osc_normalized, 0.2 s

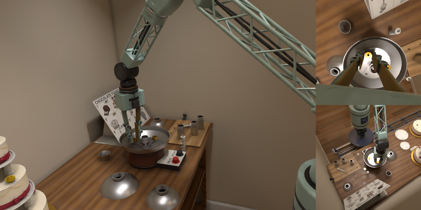R 829 -244 123, 0 0 -100, -54 -84 0, 32. Camera 286 709 665, 37 -87 -33, -93 -36 -7

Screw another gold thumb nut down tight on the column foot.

[0.006, 0.001, 0.000, 0.000, 0.000, 0.000, 0.85]
